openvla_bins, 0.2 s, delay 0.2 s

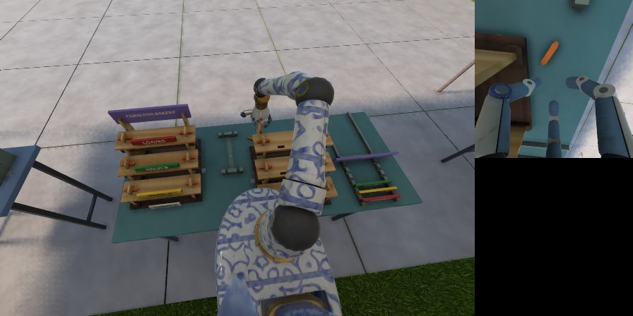R 122 -171 972, 6 52 85, 30 -82 48, 44, tips 0 -30 147, 26 15 146, -26 15 146. Base. Head -7 60. Camera 852, 0 -50 -87

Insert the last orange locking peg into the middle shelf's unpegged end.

119 137 136 129 132 133 79 128 128 128 128 128 128 128 128 128 128 128 128 128 128
